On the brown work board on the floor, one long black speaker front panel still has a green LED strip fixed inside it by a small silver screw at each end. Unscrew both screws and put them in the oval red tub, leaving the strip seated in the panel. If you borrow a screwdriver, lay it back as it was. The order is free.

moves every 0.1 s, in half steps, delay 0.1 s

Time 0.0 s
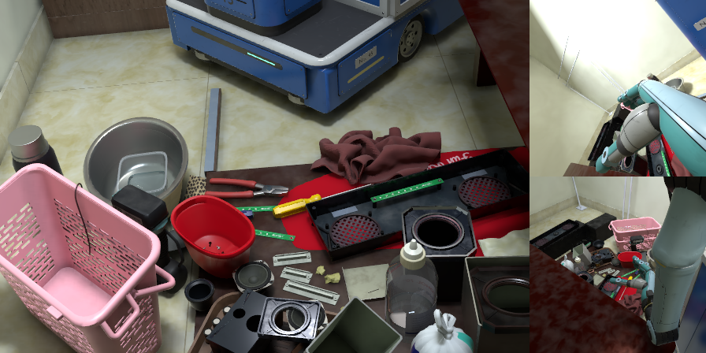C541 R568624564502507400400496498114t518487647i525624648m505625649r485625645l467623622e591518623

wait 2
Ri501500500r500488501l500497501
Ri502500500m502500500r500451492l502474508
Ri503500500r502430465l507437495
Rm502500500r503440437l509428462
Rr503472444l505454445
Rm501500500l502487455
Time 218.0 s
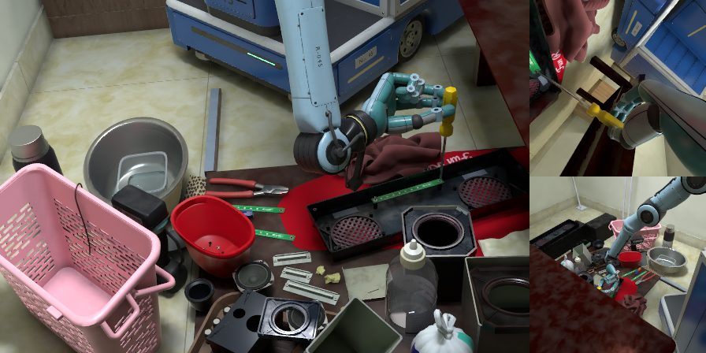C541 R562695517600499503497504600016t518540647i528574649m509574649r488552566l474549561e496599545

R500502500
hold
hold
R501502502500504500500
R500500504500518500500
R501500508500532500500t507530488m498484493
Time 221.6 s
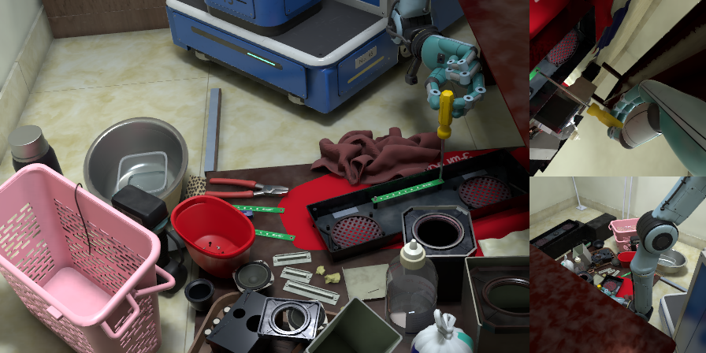C541 R565694517463499407593504463016t519539648i528574649m508573649r488552566l474549561e554581585

hold
hold
R500504500
R500506500500498500500
R496506502500480500500
R491506504500462500500
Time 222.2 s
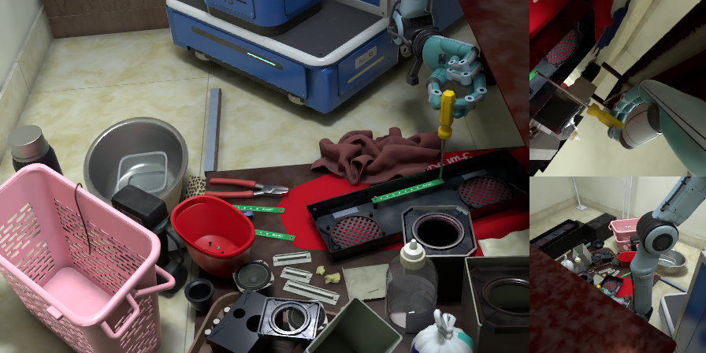C541 R565695517464499407593504463016t518539648i528574649m508573649r488552566l474549561e555581585

R487506505500446500500
R484506504500440500500
R484506504500438500500
R484506503502438499500
R484504503502438499500
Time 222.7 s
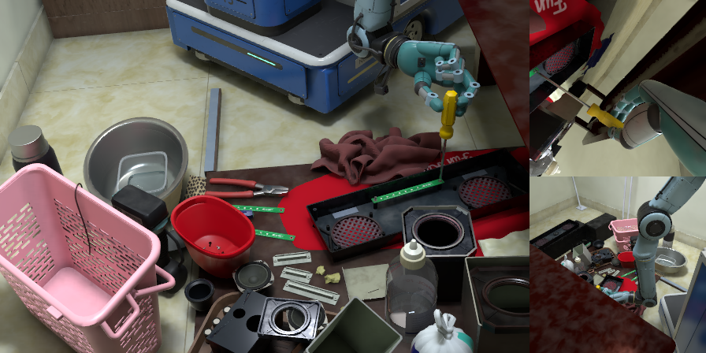C541 R565695517502498400600504501016t517540647i528574649m508574649r488552566l474549561e539582572

R483504501502438499500
R485504500500436500500
R484504498500436500500
R484504498500436500500
R485504495502436499500
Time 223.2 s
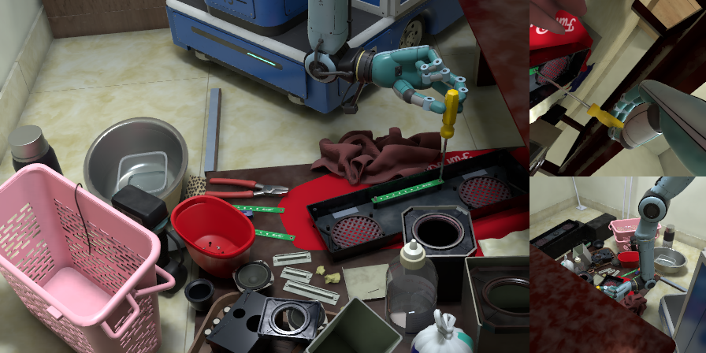C541 R564695517549498413587503549016t517540647i528574649m508574649r488552566l474549561e509582555

R485506495503436501500
R488504492501436502500
R488504492501436502500
R490504491501438502500
R491504489501438502500t508530488
